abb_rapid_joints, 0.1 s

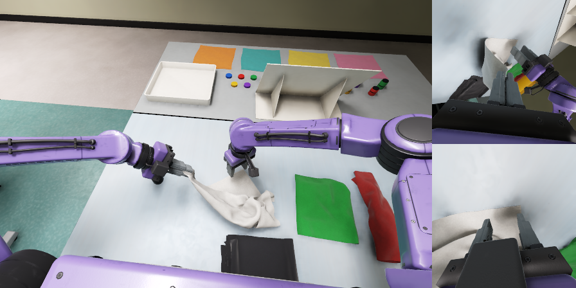R joints 95 20 64 96 -66 -77 59, 464 -37 58, 0 -1 -100, 60 -80 1, 50. L joints 136 66 22 133 -38 -26 -116, 385 123 164, 13 -73 -67, 59 -48 64, 6. Torso joints 720. Base. Head 6 54. Camera 123 8 685, 58 6 -81, 10 -100 0
T_ROB_R: MoveAbsJ [95.0,20.0,63.7,95.6,-65.8,-77.2,58.8], vmax, fine, tool0;
T_ROB_R: g_MoveTo 50.1;
T_ROB_L: MoveAbsJ [135.8,66.0,22.4,133.3,-38.5,-25.5,-115.5], vmax, fine, tool0;
T_ROB_L: g_MoveTo 6.2;
Set_torso [719.5];
Set_base [0.0,0.0,0.0];
Set_head [5.7,54.4];

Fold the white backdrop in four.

T_ROB_R: MoveAbsJ [94.8,19.8,63.6,95.3,-66.0,-77.0,58.6], vmax, fine, tool0;
T_ROB_L: MoveAbsJ [135.8,66.0,22.5,133.3,-38.4,-25.6,-115.6], vmax, fine, tool0;
T_ROB_L: g_MoveTo 0.0;
